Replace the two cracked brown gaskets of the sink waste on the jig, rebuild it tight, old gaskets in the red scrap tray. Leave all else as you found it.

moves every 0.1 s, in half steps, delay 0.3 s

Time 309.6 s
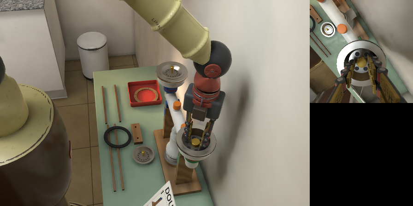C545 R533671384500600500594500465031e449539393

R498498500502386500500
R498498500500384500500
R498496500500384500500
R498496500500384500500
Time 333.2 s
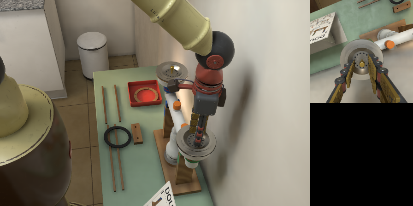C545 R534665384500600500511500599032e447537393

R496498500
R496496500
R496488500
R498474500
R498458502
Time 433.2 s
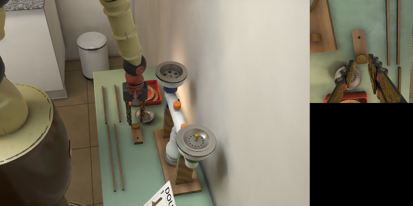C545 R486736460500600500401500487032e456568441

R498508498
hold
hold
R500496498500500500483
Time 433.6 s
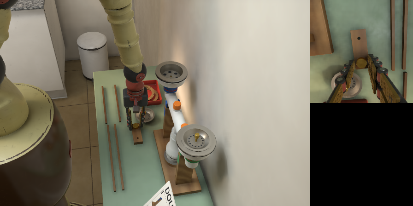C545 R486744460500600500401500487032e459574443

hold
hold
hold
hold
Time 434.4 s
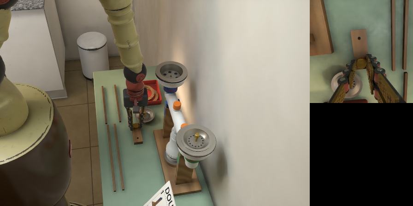C545 R486744460500600500401500487024e459574443

hold
R498496498500500498490
hold
hold
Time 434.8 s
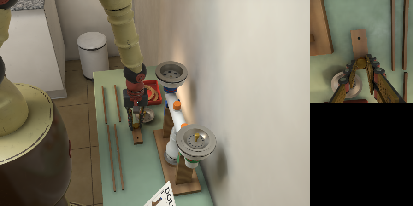C545 R486744460500600500401500487023e459574443

hold
hold
hold
R498486498
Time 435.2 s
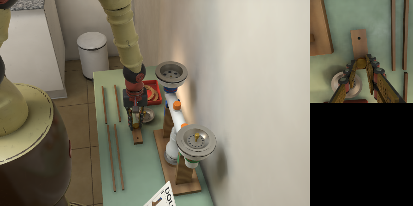C545 R486744460500600500401500487022e459574443

R498474498
R498452498
R498430498500498500500
R500408498500494500500
R498396498500488502500
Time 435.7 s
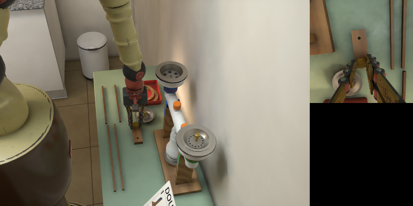C545 R486741460501600500401500487022e458572443

R500390498500482502500
R502390496500478502500
R504390496500476502500
R506390497500476502500
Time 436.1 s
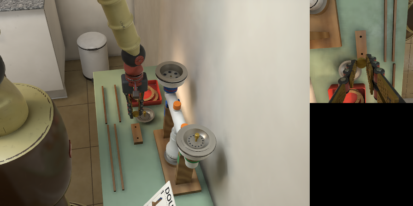C545 R486722460501600500402501482022e450559438

R510388497500476502500
R512388497498476502500
R515388496498474502500
R517390496500474502500
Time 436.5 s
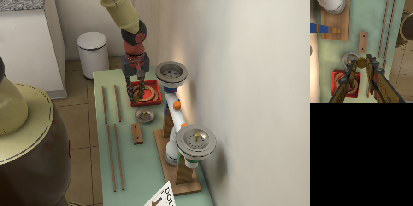C545 R487703460501600501405501467022e439544430

R521392496500474500500
R527392497500474500500
R539398496500474502500
R555410498500474502500
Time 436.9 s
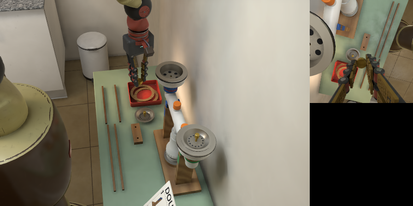C545 R490680459500600500413500451022e428533423

R577436499500472502500
R591462499498472500500
R593492497500478500500
R581514497500484498500
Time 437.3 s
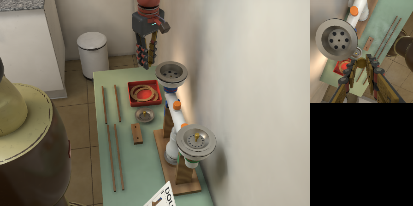C545 R499658459500600501425500434022e423528418

R549534496500490498500
R521542496
R500538496
R498524498
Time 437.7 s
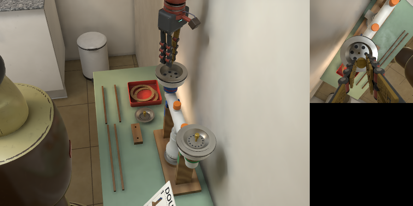C545 R517658459499600500435499424022e435532421

R498512498
hold
hold
hold
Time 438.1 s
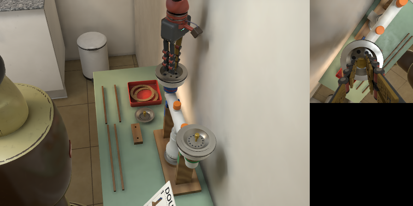C545 R519665459500600500436500423022e439536423

R496506496
R495516495
R494522497
R496518498
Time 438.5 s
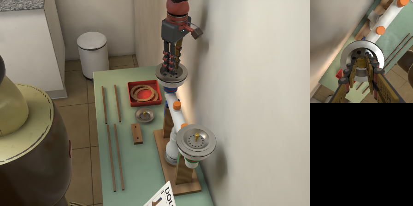C545 R519666459500600500436500423022e440536423

R498510498
hold
hold
hold
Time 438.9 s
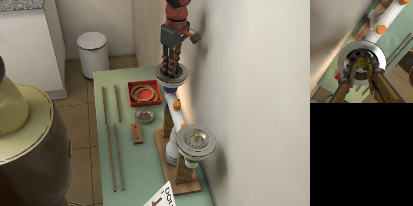C545 R518670459500600500436500423022e442538424

hold
R496498496
R498500496500508500500
R498500496500544500500
R498500496500586500500
R498500496500610498500
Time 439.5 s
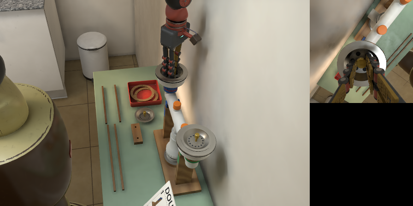C545 R519671459500600500436500423022e442538424

R498500496500616498500
R496500496500616500500
R496500496500616500500
R496500496498616500500
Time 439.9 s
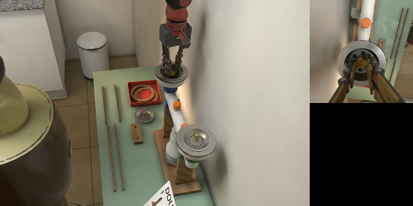C545 R519671459500600500407500463022e442538424

R496500496498616500500
R496500498498616500500
R496500498498616498500
R496500498498616498500
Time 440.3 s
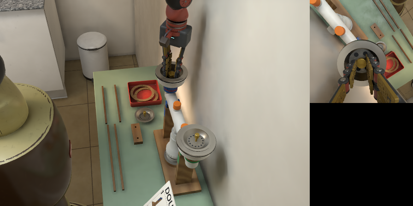C545 R519671459500600500414500552022e442538424

R496500498498616498500
R496500498500616500500
R496500498500616500500
R496500498498616500500
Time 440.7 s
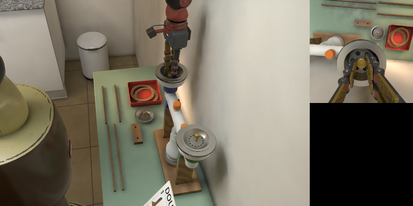C545 R519671459500600500479500598022e442538424

R496500498498616500500
R496500498500616500500
R496500498500616500500
R496500498500616500500
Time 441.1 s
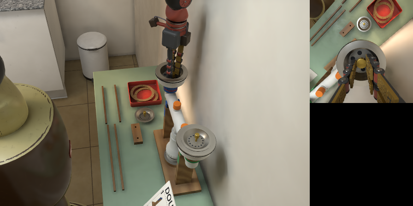C545 R519671459500600500549500587022e442538424

R498500500500616500500
R498498500500616500500
R498498498498608500500
R498496498500570500500
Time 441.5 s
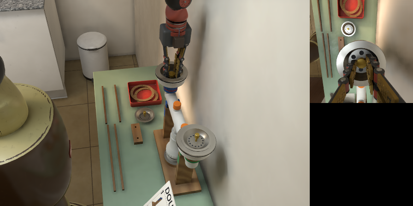C545 R519671459500600500599500514022e442538424

R498496498500530500500
hold
hold
R498496498500498500510
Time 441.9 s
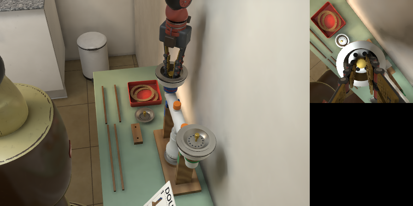C545 R518671459500600500589500455022e442538424

R498496498500498500509
hold
hold
hold
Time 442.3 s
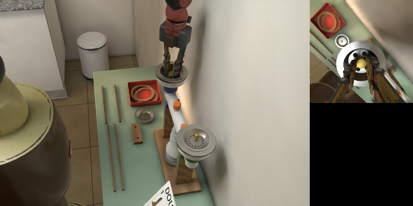C545 R518671459500600500589500454022e442538424

hold
R498496498500494500500
R498496498500456500500
R498496498502414500500
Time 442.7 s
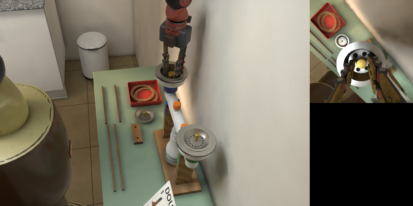C545 R519671459500600500589500454031e442538424

R496496498502390500500
R496496496500384500500
R498496496500384500500
R498498498500384500500
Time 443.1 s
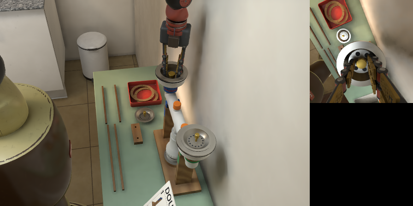C545 R519671459500600500600500492031e442538424

R498498498502386502500
R498496498502386502500
R498496496502386500500
R498496496500384500500
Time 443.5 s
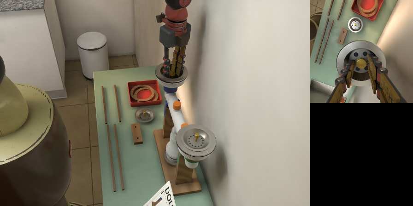C545 R518671459500600500573500568031e442538424

R496496496500384500500
R498496498500384500500
R498498498502386500500
R498498498502386500500
